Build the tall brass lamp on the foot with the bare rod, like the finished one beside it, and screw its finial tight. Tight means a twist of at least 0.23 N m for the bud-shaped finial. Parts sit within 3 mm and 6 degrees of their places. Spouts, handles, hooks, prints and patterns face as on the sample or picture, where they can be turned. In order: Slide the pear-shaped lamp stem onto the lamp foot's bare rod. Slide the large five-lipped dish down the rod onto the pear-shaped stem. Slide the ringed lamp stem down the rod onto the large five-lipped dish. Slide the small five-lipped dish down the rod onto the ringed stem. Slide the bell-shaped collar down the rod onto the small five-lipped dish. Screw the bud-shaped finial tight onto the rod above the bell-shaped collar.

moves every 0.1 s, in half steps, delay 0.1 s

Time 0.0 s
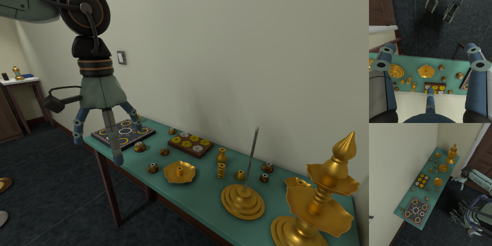C525 R457551337499600500452500588142t500418647i571541647m429541647e384478293

hold
B502498502
B509494507
B518489515
B527483522
B534478529
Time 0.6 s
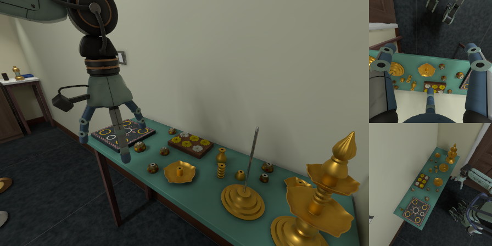C525 R463551340500600500448500586142t500418647i571541647m429541647e392478292

B540475534
B546472539
B550469542
B554467545
B555467545
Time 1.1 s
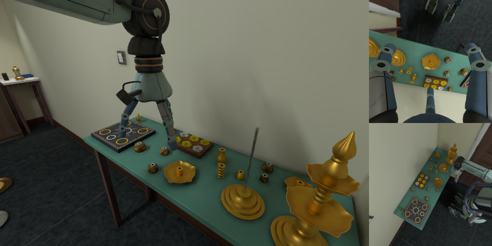C525 R486551350500600500436500577142t500418647i571541647m429541647e422478293

B554467545
B552469544
B549470542
B544473537
B539476532
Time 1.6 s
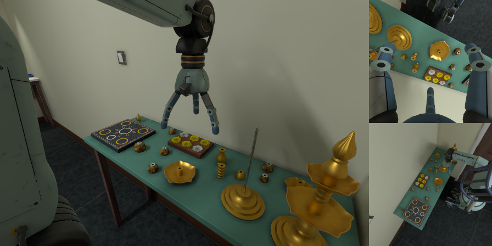C525 R507551365499600500425500566142t500418647i571541647m429541647e449478298

B532480527
B524485521
B515490514
B507496506
hold
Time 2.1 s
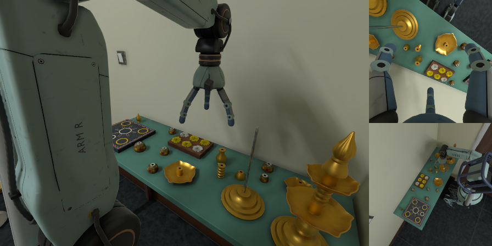C525 R517551374499600500420500560142t500418647i571541647m429541647e467478304

hold
hold
hold
hold
hold
R503506505500504500500t500503500i497498500m503498500
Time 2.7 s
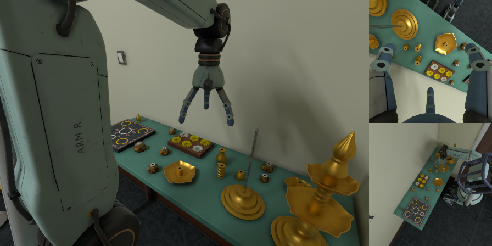C525 R516551374500600500420500560142t500418647i571541647m429541647e467478303

R508514511500510500500t500512500i490494500m510494500
R513520514500514500500i490494500m510494500
R516524517500518500500t500510499i491495499m509495499
R516526519500522500500t500507499i491495499m509495499
R514524518500524500500t500505500i490495500m510495500
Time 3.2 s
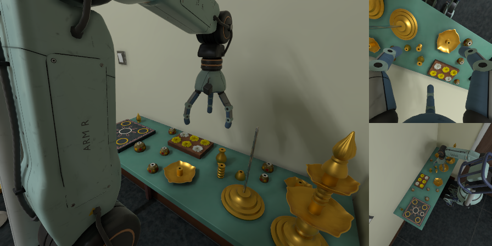C525 R519556378499600499428500569120t500432646i559534647m441534647e471479309

R513524516502524500500t500505500i489494500m511494500
R512522516502524500500t500506500i489494500m511494500
R512522516500524500500t500508500i490494500m510494500
R511522514500524500500t500509500i490494500m510494500
R511522512500524500500t500509500i490494500m510494500
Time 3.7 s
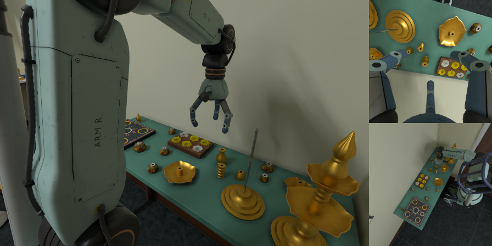C525 R522562382499600500444500583092t500440646i544526646m456526646e474480313

R511520512500524500500t500509500i490494500m510494500
R511518512500524500500t500508500i490494500m510494500
R511518512500524500500t500512500i490494500m510494500
R509518512502524498500t500512500i491495500m509495500
R508520511502524498500t500512500i496497500m504497500
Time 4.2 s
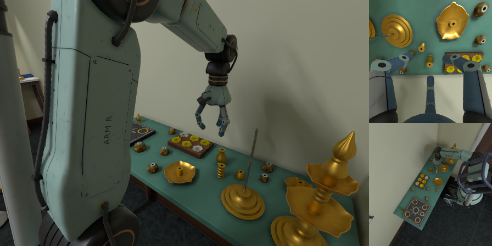C525 R526568385499600500467500594057t500457647i528516647m472516647e477481318

R508520511500524500500t500512500i497498500m503498500
R510518510500524500500t500503499i495497498m505497498
R511518512500524500500t500513496i480489492m520489492
R508518511500524500500t500503499i496498499m504498499
R508518511500524500500t500514496i487493494m513493494
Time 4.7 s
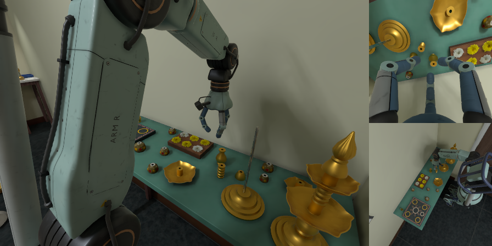C525 R528573388500600500490500599025t500473644i515509643m485509643e480483322

R510518510500524500500t500498502i510506504m490506504
R511518512500524500500
R509520512502524500500t500494503
R508520511502524500500
R510518510500524500500
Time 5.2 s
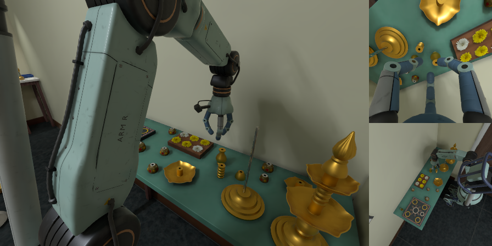C525 R531578392500600500513500599037t500473646i523513646m477513646e483485326

R511520512500524500500
R509522512500524500500
R509520512500524500500
R511520512500524500500
R513522512500524500500
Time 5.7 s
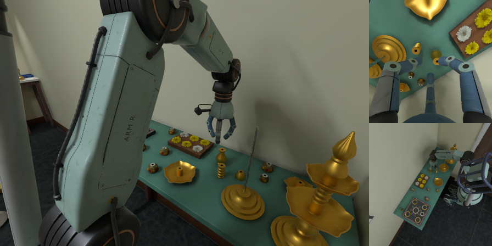C525 R533584395499600500535501594039t500472646i523514646m477514646e487488331

R513524512500524500500
R511524514502524500500
R511524514502524500500
R513524514500522500500
R513524514500520500500
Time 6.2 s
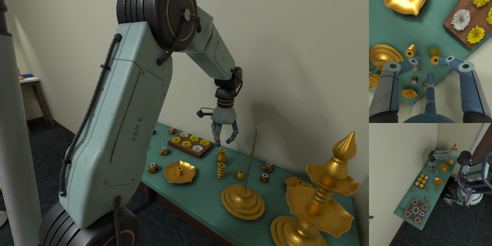C525 R537590398499600500556500583039t500472646i523514646m477514646e491491335

R511524512500518498500
R509520512500514498500
R506516511500510500500
R506514507500508500500
R505508503
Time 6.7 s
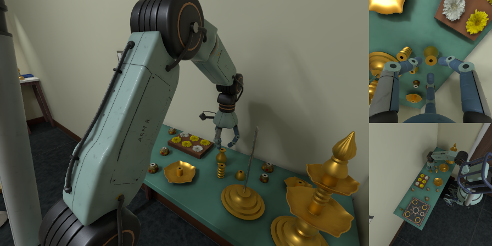C525 R539596401500600499566501575039t500472646i523514646m477514646e493494339

R502502502502502500500
hold
R500500500500500500500
hold
hold
R500512498
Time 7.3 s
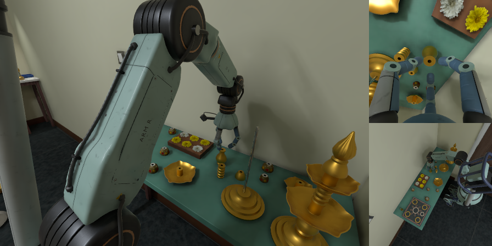C525 R540597402500600500568500573039t500472646i523514646m477514646e494495340

R499526496
R500530498
R500528500
R500524500
R500518498
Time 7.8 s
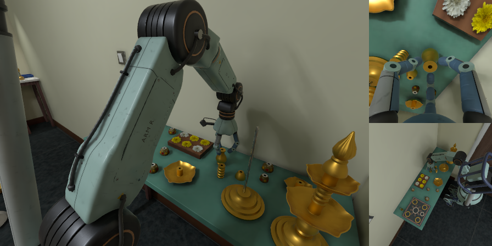C525 R540604401500600500568500573039t500472646i523514646m477514646e495496342

R500510500
hold
hold
Rt500505500i496498500m504498500
hold
Rt500505500i496497500m504497500
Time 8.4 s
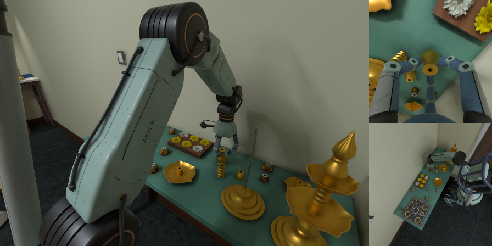C525 R540605401500600500568500573035t500475647i522513647m478513647e496497342

Rt500505500i496497500m504497500
Rt500505500i496497500m504497500
Rt500505500i496498500m504498500
Rt500499500i499500500m504498500
R500500500m504498500
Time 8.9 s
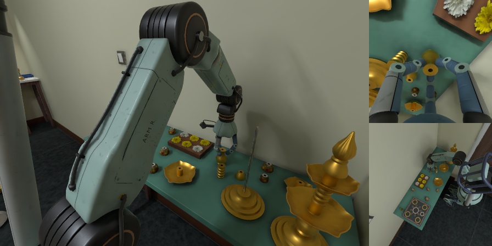C525 R540605401500600500568500573023t500481647i517510647m483509647e496497342

Rt500503499i498499499m501499499
Rt500508498i493496497m505497497
Rt500509497i491494496m507496496
Rt500508496i490494495m509495495
Rt500508496i489493495m509494495
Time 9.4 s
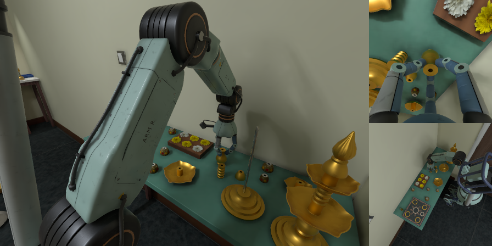C525 R540605401500600500568500573021t500482647i516510647m485509646e496497342

Rm509494495
Rt500508497
Rm510494495
Rt500509496i489494494
hold
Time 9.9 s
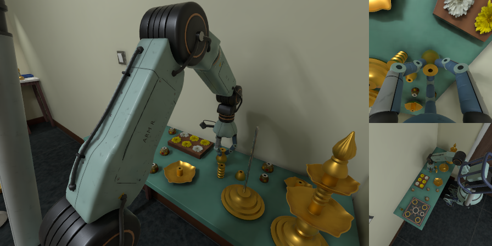C525 R540605401500600500568500573020t500481647i516510647m486508646e496497342

Rt500510496i488493494
Rm511494495
R498496498
Rm511494494
R500498500i487492494
hold
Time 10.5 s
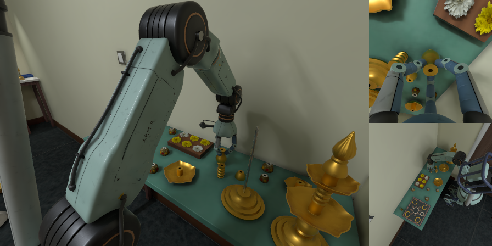C525 R540605401500600500568500573020t500482647i516510647m486509646e495497342

Rt500511495i487492493m512493494
R500492500i486492492
R500482500m512493493
R500462498500502500500
R501436494500506500500
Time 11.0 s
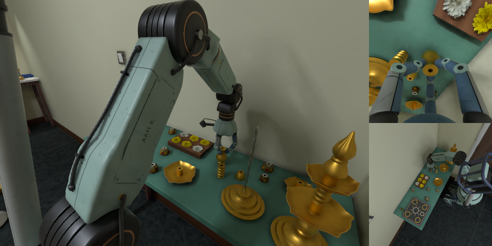C525 R540601401500600500569500573018t500482647i514510646m487509646e494495340

R502416481500512502500
R504406469500518502500
R505404458500522500500
R509402453498528500500
R510404453498532500500i488492493m510492494
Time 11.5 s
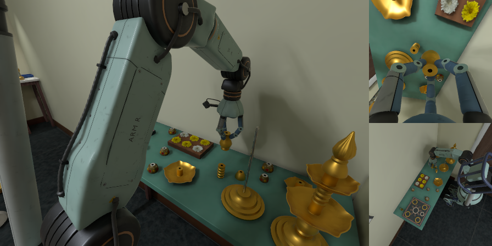C525 R541576392499600500581500559018t500482647i514510646m487509645e488487329

R511404455500534500500
R511402455500534500500
R511402455498534500500
R512408452498534500500
R513412446500534500500
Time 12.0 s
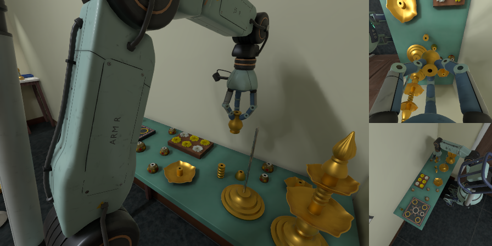C525 R544552381499600500594500533018t500482647i514510646m487508646e482483321

R513416434500532500500t500512495i489491494
R513424426498530500500
R512438422498526500500
R511456424500522500500
R508474433500516498500
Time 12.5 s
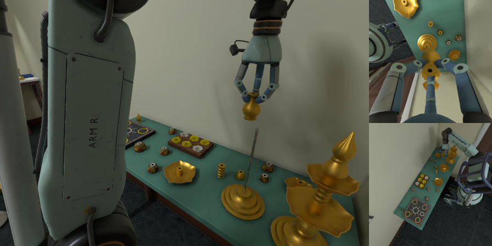C525 R547531360499600501600501503018t500482647i514510646m487508645e475480313

R508492449498510498500
R504502471
R503504487498502500500
Rt499513494m509492495
hold
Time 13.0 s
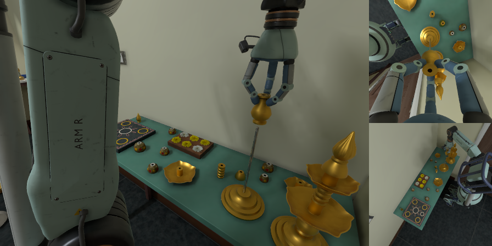C525 R549531352500600500600500498018t500482647i514510646m487508645e472479311

R500498500
hold
hold
R500508498501500504500t499511494i492493495m507493496
R500516498499500506500t499510495i494494496m505494497
R502516500t499509496i495494497m504495498
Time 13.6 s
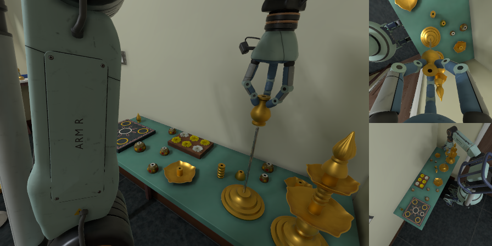C525 R548533352498600500600502498019t500482646i515510646m486508646e473479311

R500512500t500508497i496495498m503496499
R500512500t500507497m503496498
R500514500
R500530500
R500550500i496495498
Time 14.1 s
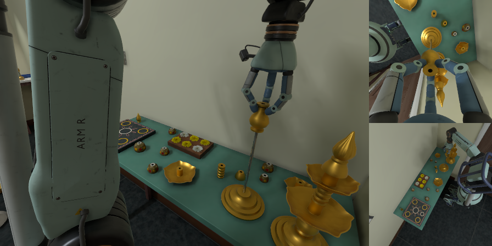C525 R549537352497600500600503498020t500482647i515510646m486509646e474479312

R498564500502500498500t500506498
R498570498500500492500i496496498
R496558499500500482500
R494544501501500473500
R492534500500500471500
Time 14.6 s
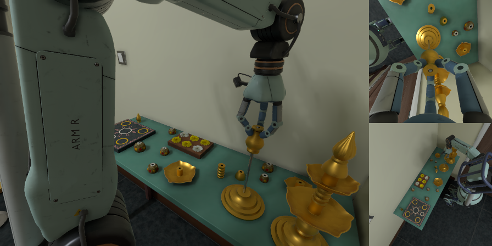C525 R548555352510600500600490498020t500482647i515510647m486509646e468478308

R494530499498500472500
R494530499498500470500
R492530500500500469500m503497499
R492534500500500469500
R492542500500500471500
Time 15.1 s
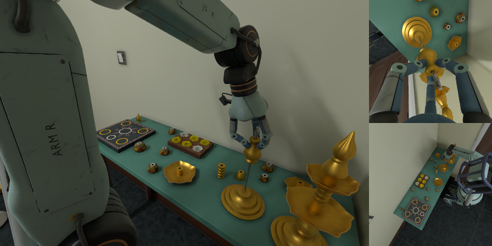C525 R547563352534594499594466498021t500483646i517511648m484510647e461478302

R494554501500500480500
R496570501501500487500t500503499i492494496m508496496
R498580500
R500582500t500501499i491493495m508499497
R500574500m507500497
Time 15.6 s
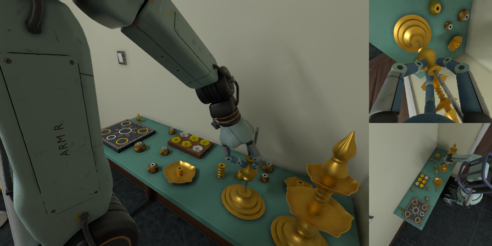C525 R547581352546589499589454498022t500484646i519513648m483508647e463478302

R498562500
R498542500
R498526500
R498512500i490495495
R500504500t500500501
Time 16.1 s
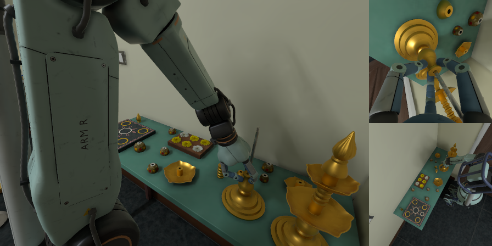C525 R547594352546589499589454498022t500485645i518512648m483510647e471479309

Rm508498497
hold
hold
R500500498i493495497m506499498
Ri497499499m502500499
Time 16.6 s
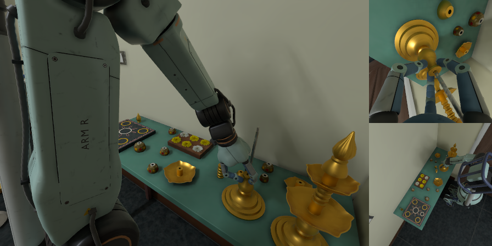C525 R547594352546589499589454498023t500485645i519513648m483510647e471479309

R500500500t500499500i501501500m499500500
Rt500497500i502502500m497501500
Rt500494500i504502500m496502500
hold
Ri502501499m497502500
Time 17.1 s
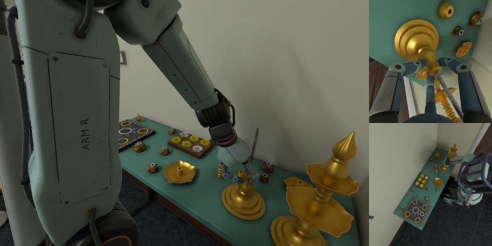C525 R547594352546589499589454498030t500481646i522515648m480512648e471479309

Rt500498501i499499499m499500500
Rt500493501i503500499m496502499
R498492498t500492501m495502499
R494480499t500493500m496502499
R486462501
R476448503
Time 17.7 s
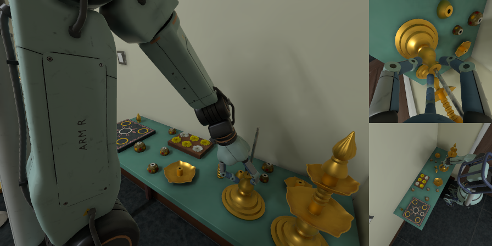C525 R545591352546589499589454498043t500471646i526515647m474515647e468478306

R455454511498500502500
R433470522499500506500t500503500i497498499m503498500
R419490533500500508500t500503499i495497498m504498499
R410506539500500510500t500503500i498498499m503499500
R409516544501500514500t500502500i496498499m503498499
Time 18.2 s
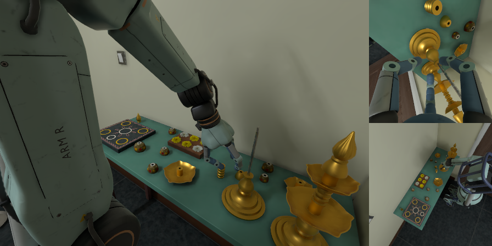C525 R532582356544590499590456499040t500472646i524514646m476514646e463477298

R412522547501500516500t500501501i501500501m500500501
R419532552501500514500t500502499i497498499m503498499
R424542555501500514500t500500501i501501501m499501501
R434550557499500515500t500499500
R439556560501500514500i502501501
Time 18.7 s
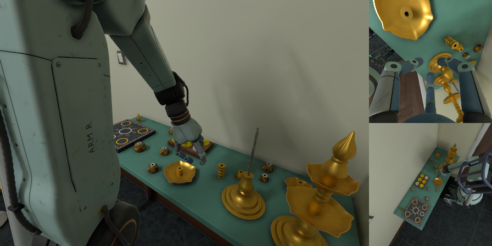C525 R507591371532595499595468498035t500474646i521512646m478513646e471479306

R444556553501500512500
R449550539500500510500
R461540529
R475528518503500504500
R488516509
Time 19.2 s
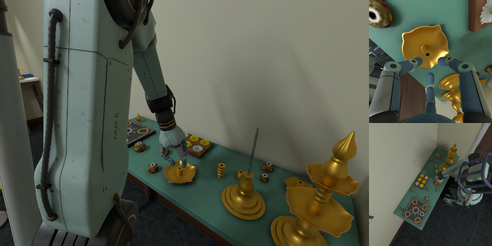C525 R494603382525597498597475498037t500473646i523513647m477513647e474482321

hold
R500502500
hold
hold
hold
R502514500
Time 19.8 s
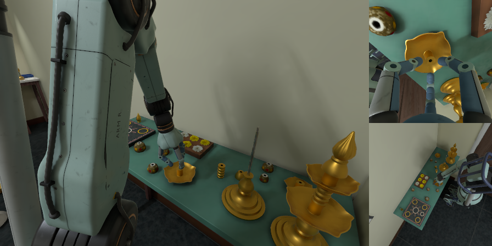C525 R493605382524597499597476498037t500473646i523513647m477513647e474482322

R506530499
R508534498
R506532499
R504526499
R504520499
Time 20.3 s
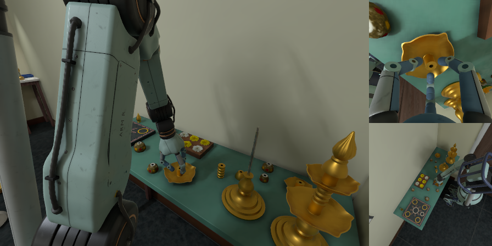C525 R494612382524597499597476498037t500473646i523513647m477513647e475484327

hold
hold
R500500500
Rt500504500i496498500m505497500
hold
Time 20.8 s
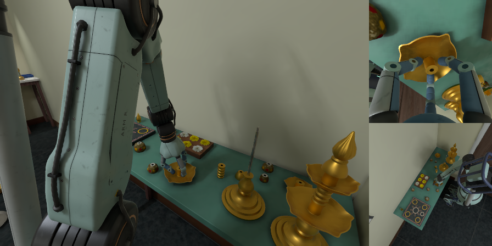C525 R494614382524597499597476498037t500473646i523513647m477513647e475485329

Rt500504500i495498500m505497500
Rt500504501i495497500m505497500
Rt500504500i496497500m505497500
Rt500505500i496497500m505497500
Rt500501500i500499500
